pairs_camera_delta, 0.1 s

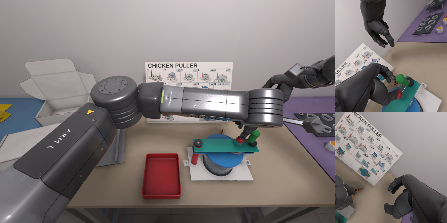R 366 -35 508, 0 72 70, -9 -69 71, 34, tips 15 22 124, 24 71 125, 7 72 126, -10 40 66, -21 39 59. L 258 68 485, 5 71 71, -42 66 -63, 27, tips 15 -27 124, 24 -70 125, 6 -70 125, -10 -40 66, -22 -40 59. Base. Camera 551, 0 -75 -66

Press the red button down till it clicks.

R: position x=+1 y=-1 z=+2 rotation rx=-0.1 ry=+0.0 rz=+0.0 grip=+1 thumb thumb_x=+0 thumb_y=+0 thumb_z=+0 index index_x=+0 index_y=-1 index_z=+0 middle middle_x=+0 middle_y=+0 middle_z=+0 ring ring_x=+0 ring_y=+0 ring_z=+0 little little_x=+0 little_y=+0 little_z=+0 | L: position x=+1 y=-2 z=+1 rotation rx=+0.5 ry=-0.2 rz=+0.1 grip=+11 thumb thumb_x=+1 thumb_y=+11 thumb_z=+2 index index_x=+0 index_y=-1 index_z=+0 middle middle_x=+0 middle_y=-1 middle_z=+0 ring ring_x=+0 ring_y=+0 ring_z=+0 little little_x=+0 little_y=+0 little_z=+0 | base forward=+0 left=+0 turn_left=+0.0
